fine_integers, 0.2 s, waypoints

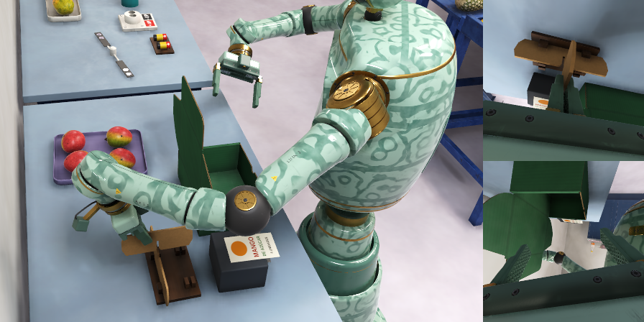R 366 -65 1004, -16 87 -48, -88 -34 -33, 110. L 444 435 932, -37 -20 -91, 50 -87 -1, 3. Base. Camera 141 1215 1822, 11 -77 -62, -97 -22 9
36576,-6468,100424,-19076,10473,8190,11000,44400,43541,93223,28690,7671,-6357,316,0,0,0

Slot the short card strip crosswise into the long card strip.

36542,-6452,100434,-19077,10470,8184,11000,44109,43691,91274,28676,7680,-6359,0,3,15,-3
